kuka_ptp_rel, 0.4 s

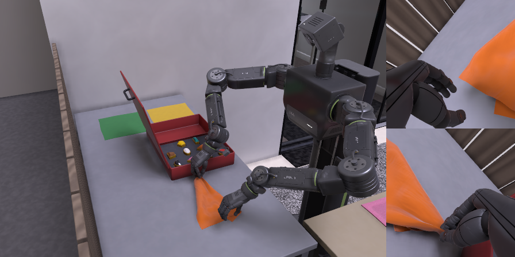R joints 87 34 -118 103 36 -55 91, 542 -101 47, 1 0 -100, 100 10 1, 0, tips 11 31 106, 17 41 105, 4 44 106, -11 38 102, -23 40 92. L joints 84 52 -110 109 36 -44 68, 538 175 72, 7 -2 -100, -96 28 -7, 29, tips 13 -19 104, 18 -60 105, 3 -61 105, -11 -62 102, -24 -63 92. Torso joints 727. Base. Camera 978 946 951, -31 -80 -51, -93 37 -2

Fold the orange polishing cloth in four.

L: PTP_REL {A1 -7.87, A2 -4.33, A3 1.20, A4 -0.71, A5 -14.87, A6 -6.02, A7 13.50}
L: GRIP(30.3)
L: SET_thumb({thumb_x 0.1, thumb_y 1.2, thumb_z 0.0})
L: SET_index({index_x -1.0, index_y -0.2, index_z 0.0})
